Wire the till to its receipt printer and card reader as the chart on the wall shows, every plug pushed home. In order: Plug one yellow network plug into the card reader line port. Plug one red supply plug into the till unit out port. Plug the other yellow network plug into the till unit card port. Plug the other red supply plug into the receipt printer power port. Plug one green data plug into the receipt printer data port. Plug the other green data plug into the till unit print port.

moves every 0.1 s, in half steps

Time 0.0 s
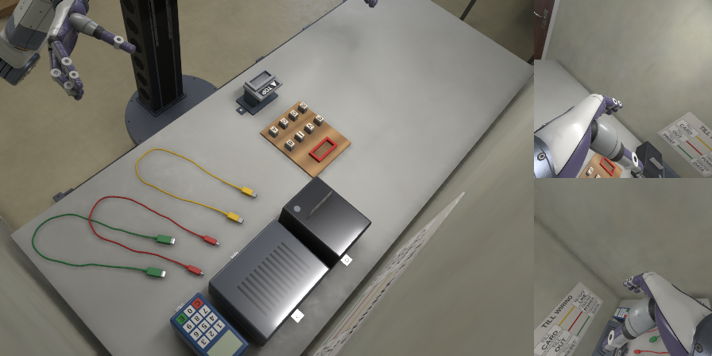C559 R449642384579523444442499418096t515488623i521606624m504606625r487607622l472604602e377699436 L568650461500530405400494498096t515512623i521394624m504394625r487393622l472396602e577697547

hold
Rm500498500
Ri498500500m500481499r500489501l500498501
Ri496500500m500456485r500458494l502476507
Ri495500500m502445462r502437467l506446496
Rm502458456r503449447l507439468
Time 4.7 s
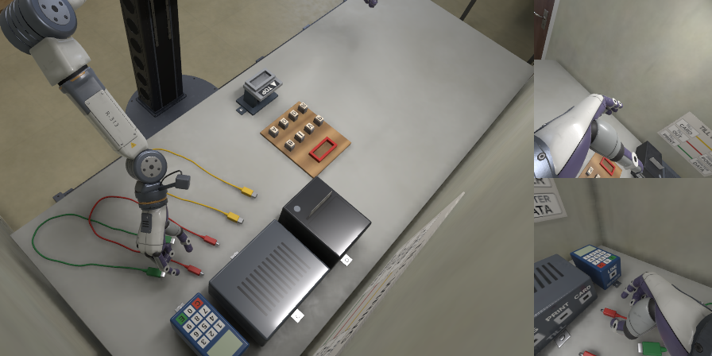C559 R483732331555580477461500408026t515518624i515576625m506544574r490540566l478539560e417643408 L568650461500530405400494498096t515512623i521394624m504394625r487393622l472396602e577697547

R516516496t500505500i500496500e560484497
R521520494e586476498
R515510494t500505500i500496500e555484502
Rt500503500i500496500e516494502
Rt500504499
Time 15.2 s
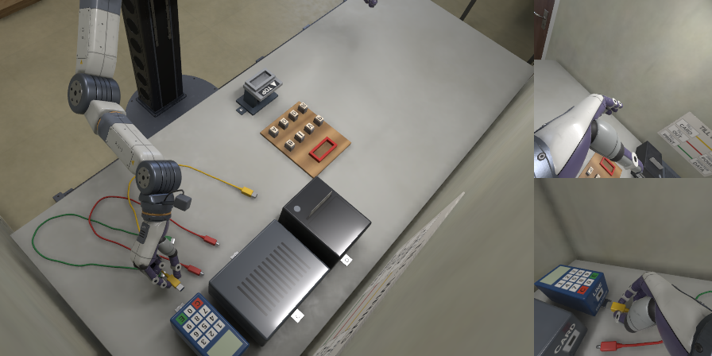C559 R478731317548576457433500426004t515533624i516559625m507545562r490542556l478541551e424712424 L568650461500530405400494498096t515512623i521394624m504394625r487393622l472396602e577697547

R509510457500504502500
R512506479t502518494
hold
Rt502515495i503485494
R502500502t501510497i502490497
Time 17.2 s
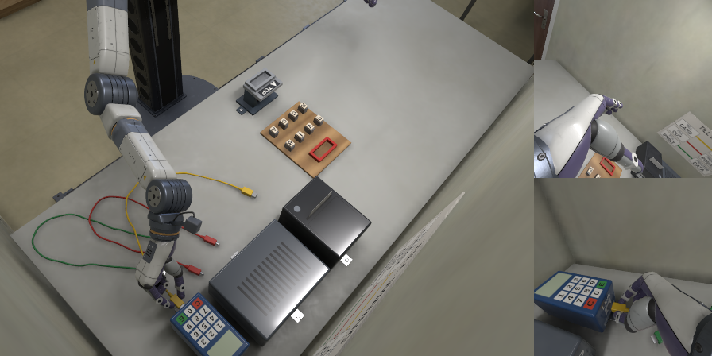C559 R482732309544578455430498429004t514533624i516559625m507545562r490543556l478542551e435706420 L568650461500530405400494498096t515512623i521394624m504394625r487393622l472396602e577697547

Rt503513496i502487496
Rt503515495i503485494
Rt503520493i503480492m500500501
R506502497t505529488i506471486r499500501
Rt505531486i506470485r499500500
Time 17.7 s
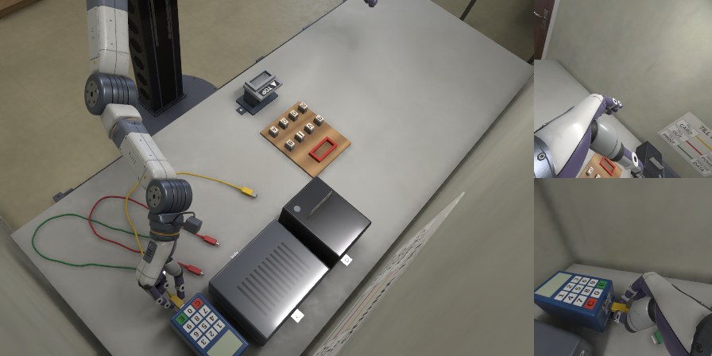C559 R482732309544578455430498429003t514534624i516559625m507545563r490543556l478542551e435706420 L568650461500530405400494498096t515512623i521394624m504394625r487393622l472396602e577697547

hold
R508502497502500498500i506469484
hold
R508502499
R510502499502500498500
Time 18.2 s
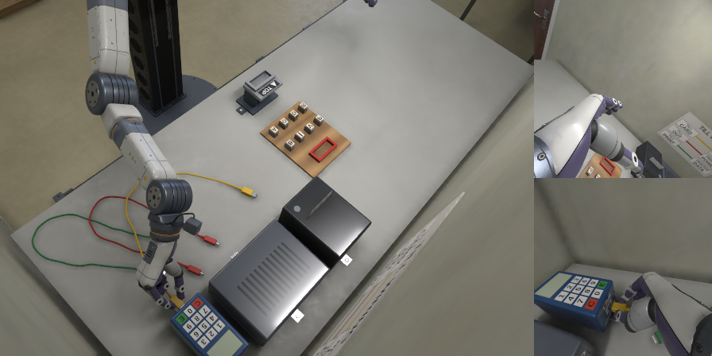C559 R482732309544578455430499429002t514535624i516559625m507545563r489542556l478541551e436706419 L568650461500530405400494498096t515512623i521394624m504394625r487393622l472396602e577697547

R512504497502502498500
R512502497502502498500
R512502497502502498500
R514502496504500496500
R516502496504500496500
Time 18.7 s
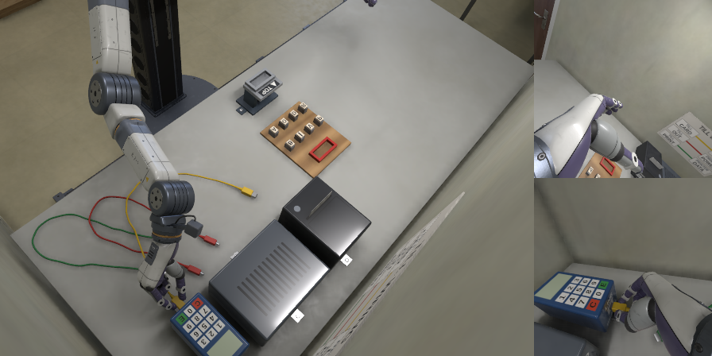C559 R483732309545578456428502430002t514535624i516559625m507545563r489542556l478541551e438704419 L568650461500530405400494498096t515512623i521394624m504394625r487393622l472396602e577697547

R517502494504500496500
R519502494t507529487m500500499r500501500
R521502494502500498500
R523504491
R525504489
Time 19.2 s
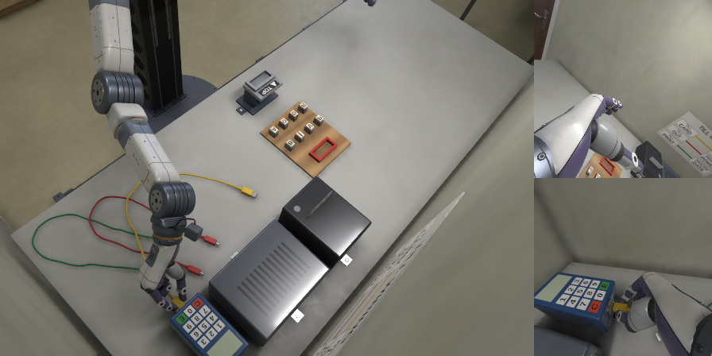C559 R484732308545578457427505432002t513535623i516559625m507545562r490543556l478541551e440702418 L567650461500530405400495498096t515512623i521394624m504394625r487393622l472396602e577697547

R523504491t506529487
R521502494
hold
hold
hold
R508502499t504515495i503483494
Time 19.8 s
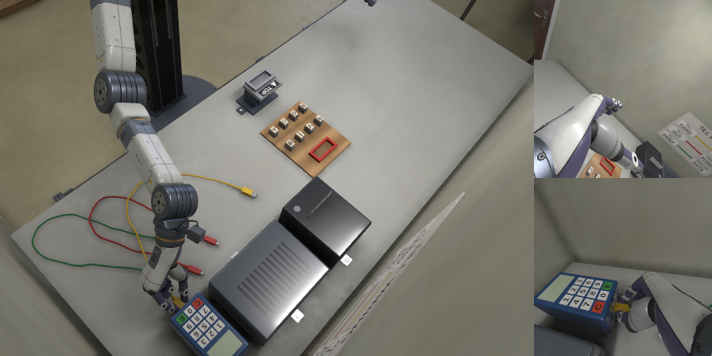C559 R485732307545578457427505432001t510536623i516559626m507545562r490543556l478541551e442701418 L568650461500530405400494498096t515512623i521394624m504394625r487393622l472396602e577697547

R498500502t501500500i500499500
R498500500t500498500i500502500
R500500500t499496500i499504500
Rt501490500i500509499m500500502r500499502l500499501
R498498502t503484501i500516499m500499507r500500504l501497503
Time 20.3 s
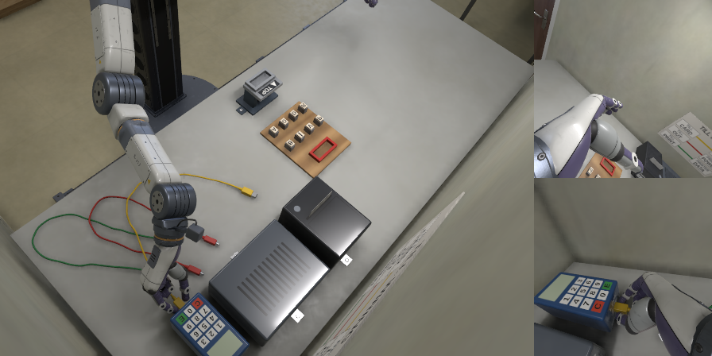C559 R484732307546578457428505431007t510532623i515563626m507545562r490543556l478541551e440702418 L568650461500530405400494498096t515512623i521394624m504394625r487393622l472396602e577697547

R489482511t504487501i500512500m500499505r500499504l501498505
R478466523500498500500i500506500m499500506
R480472540498486502500t502498500m499500506r500497504l500500502
R490490553498474502500r500498505l500500502e426534518
R498508557498468504500
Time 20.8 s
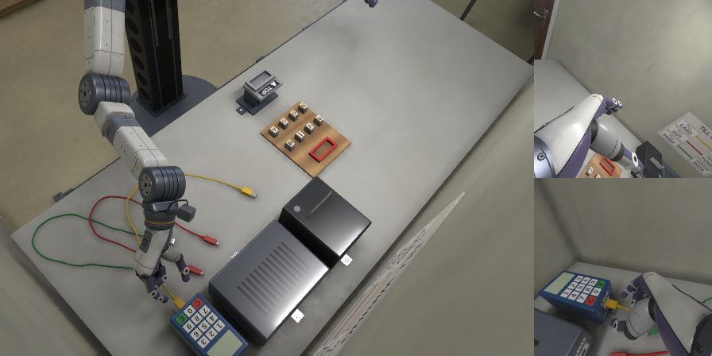C559 R481727316549578461434503425027t515518624i515576625m506544573r490540563l478539556e429708421 L568650461500530405400494498096t515512623i521394624m504394625r487393622l472396602e577697547

R506516554498464504500m500500502l501500502
R508520551498464504500r500500501l501500502
R507518547498468502500r500500501
R506514536498476502500l500500502
R505510526500482502500l500500501
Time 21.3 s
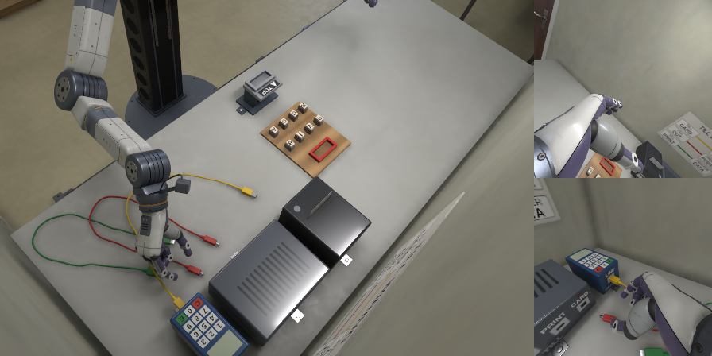C559 R483731329555579474458500409027t515518624i515576625m506544574r490540566l479539559e415714426 L568650461500530405400494498096t515512623i521394624m504394625r487393622l472396602e577697547

R502504514
hold
R500500500
hold
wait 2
R517518494t500505500i499495500
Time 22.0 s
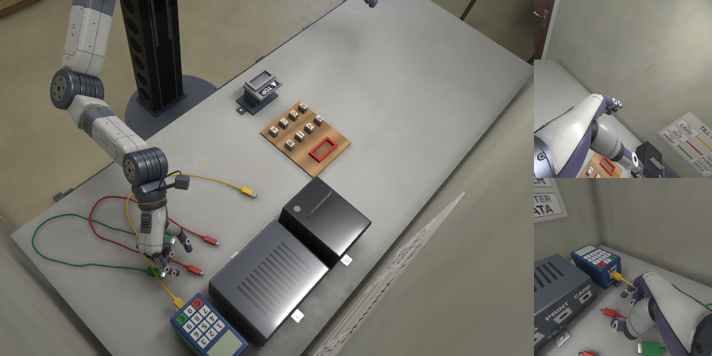C559 R483732331556580477462500408027t515518624i515576625m506544574r490540566l479539559e413714427 L568650461500530405400494498096t515512623i521394624m504394625r487393622l472396602e577697547

R533536488
R529544491i500495500
R515540494t500504500i500495500
R504524500i500495500
R500508500t500504500i500495500
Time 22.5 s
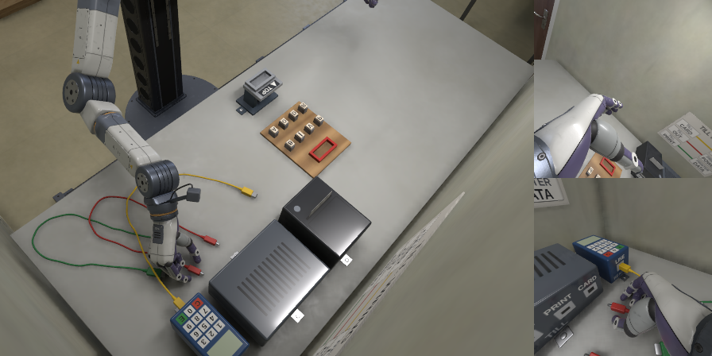C559 R489741329556580477462500407018t515524624i515570625m506544574r490540566l479539559e419716427 L568650461500530405400494498096t515512623i521394624m504394625r487393622l472396602e577697547

Rt500504500i500495500
Rt499504500i500495500
Rt499504500i500494500
Rt499504500i500494500
Rt499505500i500494500
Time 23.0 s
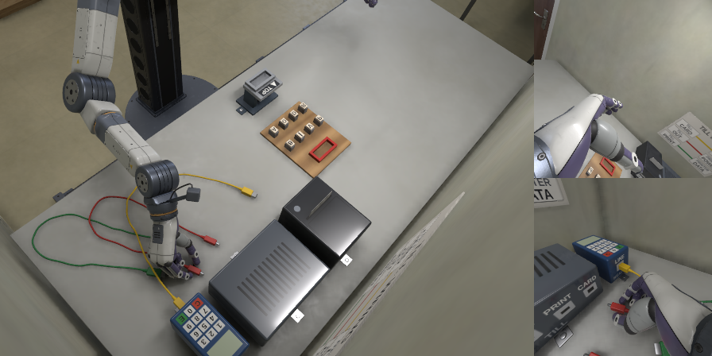C559 R488741329556580477462500408009t516529625i515561626m506544574r490540566l479539559e419716427 L568650461500530405400494498096t515512623i521394624m504394625r487393622l472396602e577697547

Rt499505500i501494500
Rt499505500i501494500
Rt499506500i501493500
Rt500505498i501494498m500500499
Rt500512496i502488495m500500497r500500497l500501498
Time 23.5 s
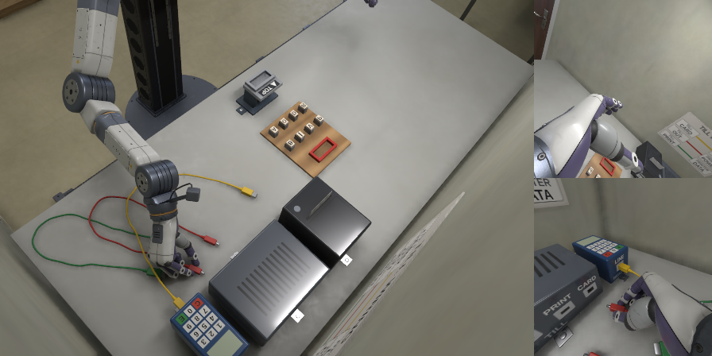C559 R488741329556580477462500408003t516532625i516556627m506544574r490540566l479539559e419716427 L568650461500530405400494498096t515512623i521394624m504394625r487393622l472396602e577697547

Rt501519493i503482492l501500497
Rt500515495i502488495m500500497r500500497l501501497
R502498502t500511497i502491497m500500497r500500497l501501498
R507478505t500509497i501493497m500500497r500500497l501501498
R514458515500502500500t500508498i501492497m500500497r500500497l500500498
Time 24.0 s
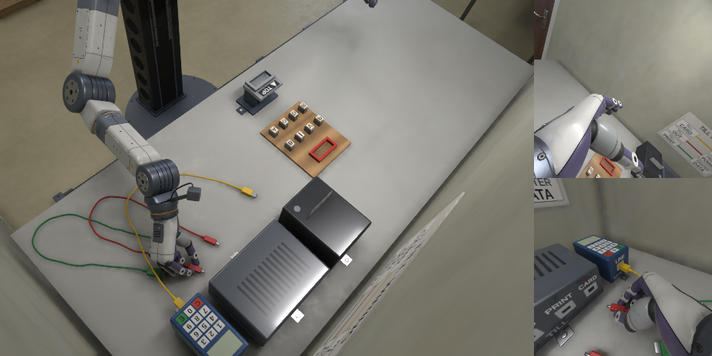C559 R489739329556580477462500408002t515533624i516556626m506544570r490540562l479540556e419716427 L568650461500530405400494498096t515512623i521394624m504394625r487393622l472396602e577697547

R530450535500508500500i501491497m500500497r500500497l500500498
R549460557500516500500e527512509
R562478569500522500500t501509497i502490497m500500497r500501497l500501498e544520515
R569490577500528500500t502512497i502489496m500500497l500501498e559526524
R569498579500528500500t502514496i502487495
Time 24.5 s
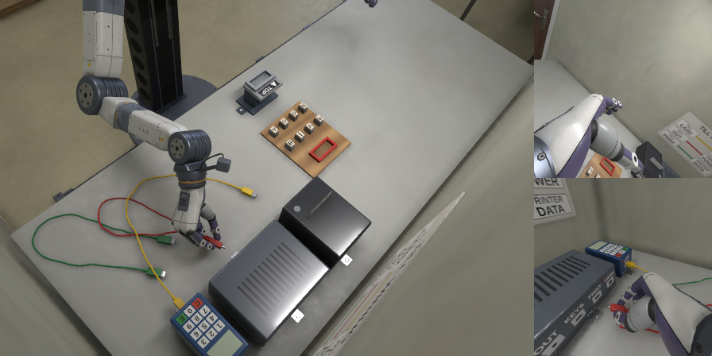C559 R501731344551580468448500415002t515533624i516556626m506544565r490541558l478541552e428719430 L568650461500530405400494498096t515512623i521394624m504394625r487393622l472396602e577697547

R569498577500528500500t502515495i502485494m500501497r500501499l500501499
R571502562500524500500t502517494i503484493
R571504540500520500500t502519493i503482492r500501499
R560508517t502516495i503485494r500501499l500500499
R542510497t501509497i502490496
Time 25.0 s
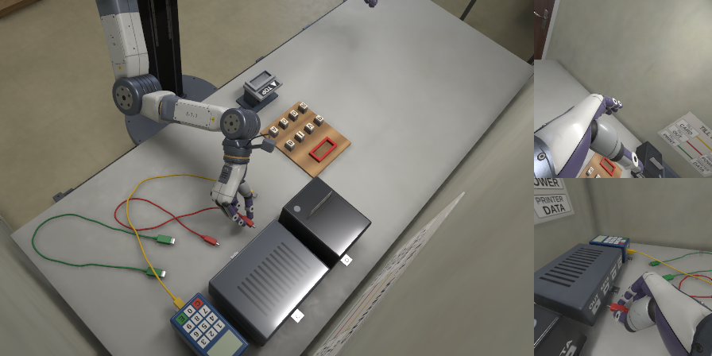C559 R519731357545580459432500426002t516534624i516556625m506545563r490542556l478542551e447722436 L568650461500530405400494498096t515512623i521394624m504394625r487393622l472396602e577697547

R519506492t501508498i501492497r499501499
R506502497
hold
hold
hold
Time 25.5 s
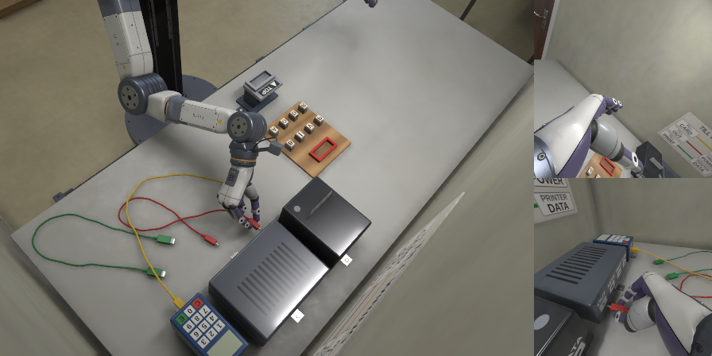C559 R521732356545580459432500426003t516533624i516556625m506545563r489543556l478542551e450721436 L568650461500530405400494498096t515512623i521394624m504394625r487393622l472396602e577697547

hold
R498500498
R496500498
hold
hold
hold
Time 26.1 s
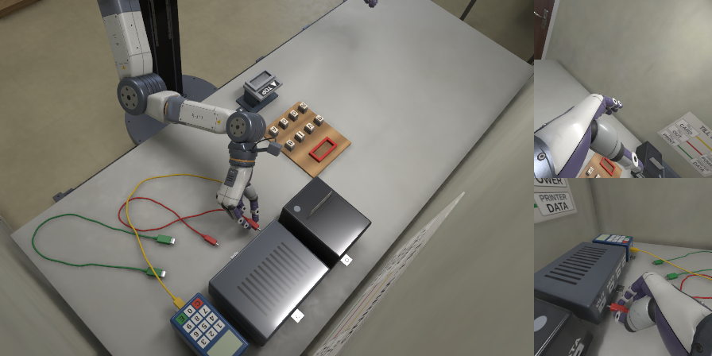C559 R521732356545580459432500426003t516533624i516556625m506545563r489543556l478542551e449721436 L568650461500530405400494498096t515512623i521394624m504394625r487393622l472396602e577697547

R506500497504506502500
R509500495508512501500e527482491
R511498495506510501500
R509500495
R508500495
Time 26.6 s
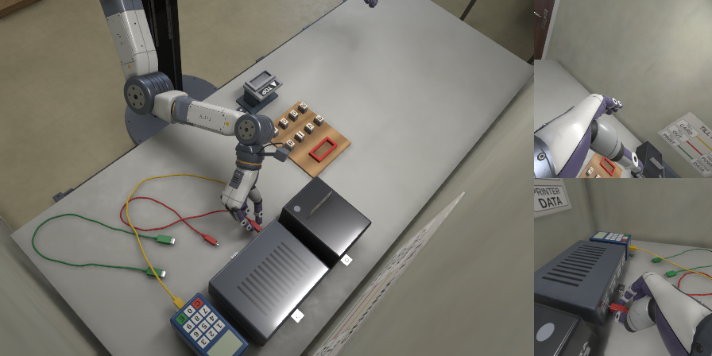C559 R523733354541582460428502431003t515533624i516556625m506545563r489543556l478542551e454718435 L568650461500530405400494498096t515512623i521394624m504394625r487393622l472396602e577697547

R506498495
R504500496
R504500496t503509498
R504500498t503511497i501490497
Rt504512496i502488496
